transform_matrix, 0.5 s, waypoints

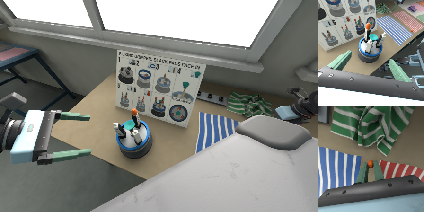R 210 -607 858, 16 -7 -98, -35 -94 1, 17. L 411 106 990, -1 -79 -62, -100 2 0, 108. Base. Head -25 50. Camera 192 -33 1284, 58 -27 -77, -42 -91 0
right matrix: 0.924 -0.346 0.164 0.210 -0.339 -0.938 -0.069 -0.607 0.178 0.008 -0.984 0.858; gripper: 0.017
left matrix: -0.014 -1.000 -0.011 0.411 -0.619 0.018 -0.785 0.106 0.785 -0.004 -0.619 0.990; gripper: 0.108
base: 0.000 0.000 0.000
head: -0.435 0.872

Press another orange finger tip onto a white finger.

right matrix: 0.951 -0.255 0.172 0.298 -0.250 -0.967 -0.052 -0.498 0.180 0.006 -0.984 0.948; gripper: 0.010
left matrix: -0.012 -1.000 -0.013 0.411 -0.620 0.018 -0.785 0.107 0.785 -0.002 -0.620 0.989
head: -0.433 0.875
